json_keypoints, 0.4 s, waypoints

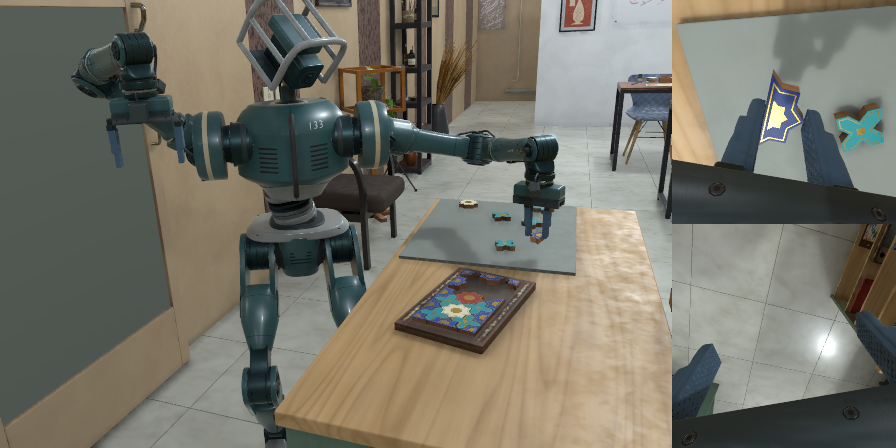R 412 -290 1153, 0 0 -100, 0 100 0, 110. L 291 580 879, 0 1 -100, -71 -71 -1, 31. Base. Camera 1574 -29 1384, -94 8 -32, 10 99 -5
{"right": {"points": [412.3, -290.3, 1273.5, 412.4, -355.4, 1153.5, 412.4, -225.4, 1153.5]}, "left": {"points": [291.3, 578.3, 998.9, 273.4, 562.1, 878.7, 309.4, 598.0, 879.2]}, "base": [0.0, 0.0, 0.000]}

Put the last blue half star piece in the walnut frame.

{"right": {"points": [412.5, -290.7, 1273.7, 412.6, -355.6, 1153.7, 412.6, -225.6, 1153.8]}, "left": {"points": [404.1, 485.0, 997.6, 398.3, 478.9, 877.5, 411.9, 493.5, 877.8]}, "base": [0.1, -0.1, 0.000]}
